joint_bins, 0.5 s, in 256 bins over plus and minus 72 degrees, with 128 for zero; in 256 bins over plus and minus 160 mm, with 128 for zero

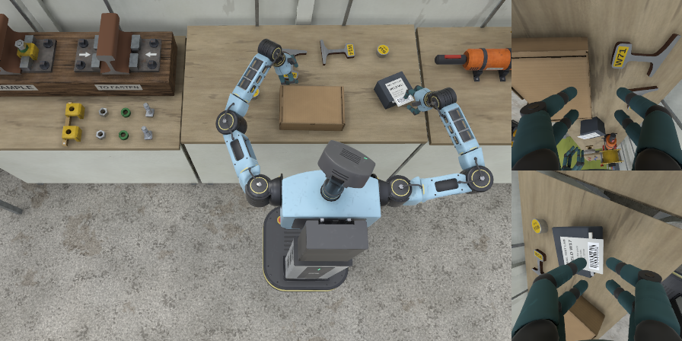R joints 90 88 -81 110 -87 71 -1, 492 -378 135, 42 18 -89, -82 -36 -45, 26, tips 19 -21 131, 19 21 131, -19 21 131, -19 -21 131. L joints 83 27 -62 65 -89 91 35, 600 106 157, 8 -42 -90, 100 -1 9, 53, tips 18 35 131, 19 -35 131, -19 -35 131, -19 35 131. Torso joints 594. Base. Camera -330 225 1789, 30 1 -95, 1 -100 -1

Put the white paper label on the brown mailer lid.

118 129 122 128 123 107 126 59 128 128 128 128 128 128 128 128 128 128 128 128 128 128 128 128 128 128 128 121 128 128 128 128 128 128 128 128 128 128 128 128 128 128 128 128
